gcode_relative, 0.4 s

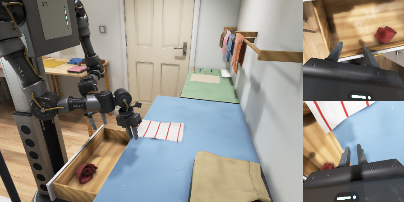R 518 -125 853, 21 -1 -98, 95 -23 21, 20. L 313 -58 853, 30 -15 -94, -45 -89 0, 60. Base. Camera 749 -877 1410, -17 89 -42, 98 19 0

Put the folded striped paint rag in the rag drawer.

T1 G91 G1 X-7.9 Y4.1 Z1.0 A0.0 B-7.6 C2.1 S23.0
T2 G91 G1 X15.4 Y24.4 Z-6.1 A-0.9 B-3.8 C-5.4 S56.9
